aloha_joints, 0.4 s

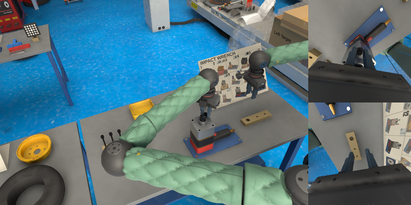R joints 84 54 -87 127 -94 90 -7, 611 -196 171, 0 0 -100, 98 -19 0, 34. L joints 83 42 -84 122 86 -94 14, 627 94 188, 0 0 -100, -91 -41 0, 22. Torso joints 666. Camera 3 675 1035, 66 -33 -67, -52 -85 -9
[1.454, 0.736, -1.466, 2.137, 1.505, -1.641, 0.242, 0.20, 1.465, 0.947, -1.517, 2.212, -1.646, 1.580, -0.117, 0.31, 0.666]

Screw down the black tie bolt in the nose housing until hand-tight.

[1.442, 0.737, -1.449, 2.140, 1.499, -1.650, 1.124, 0.20, 1.466, 0.947, -1.516, 2.212, -1.645, 1.580, -0.117, 0.31, 0.666]
